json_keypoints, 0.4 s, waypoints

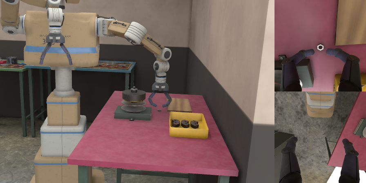R 284 7 280, 0 0 -100, 0 100 0, 126, tips 0 -74 146, 0 74 147. L 220 563 24, 0 0 -100, 20 98 0, 29, tips 0 23 130, 0 -23 130. Base. Camera 1871 269 513, -97 10 -23, 9 100 3
{"right": {"points": [284.3, 6.8, 400.0, 284.0, -66.4, 280.1, 284.0, 79.7, 279.9], "thumb": [0.0, -74.4, 146.1], "index": [0.0, 73.6, 146.7]}, "left": {"points": [220.6, 562.6, 144.0, 225.5, 587.0, 24.0, 215.4, 538.8, 23.9], "thumb": [0.0, 23.2, 130.3], "index": [0.0, -22.6, 130.5]}, "base": [0.0, 0.0, 0.000]}

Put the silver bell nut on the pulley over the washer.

{"right": {"points": [284.2, 7.6, 400.0, 283.9, -65.7, 280.1, 283.9, 80.4, 279.8]}, "left": {"points": [220.1, 563.3, 118.9, 226.1, 586.9, -1.2, 213.5, 539.3, -1.1], "thumb": [0.0, 23.4, 130.4], "index": [0.0, -22.9, 130.6]}, "base": [-0.2, 0.2, 0.000]}
